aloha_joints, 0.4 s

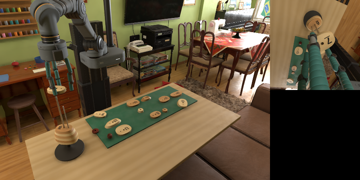R joints 32 12 34 64 -31 98 -44, 501 -379 1166, -1 -1 -100, -49 -87 2, 62. Torso joints 865. Base. Camera 1221 -512 1526, -71 51 -49, 59 81 -1
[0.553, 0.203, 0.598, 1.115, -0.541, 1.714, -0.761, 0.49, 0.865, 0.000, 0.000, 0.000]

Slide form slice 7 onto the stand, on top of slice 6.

[0.563, 0.202, 0.644, 1.088, -0.530, 1.678, -0.771, 0.43, 0.865, 0.000, 0.000, 0.000]
